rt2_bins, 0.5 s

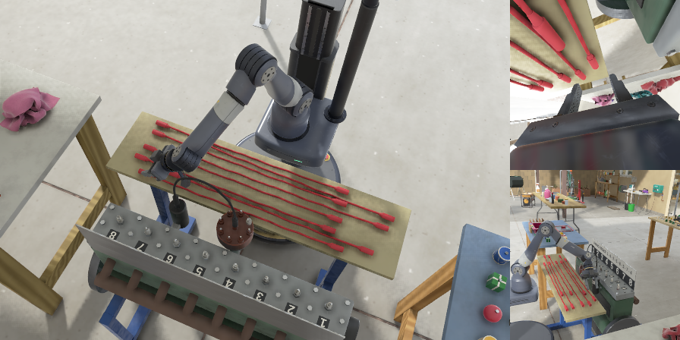R 489 -347 79, -4 -69 -73, 100 -5 -1, 55. Base. Camera 1100 217 1419, -47 -15 -87, -37 93 4

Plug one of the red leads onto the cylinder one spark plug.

0 130 121 121 109 127 135 128 128 128 128
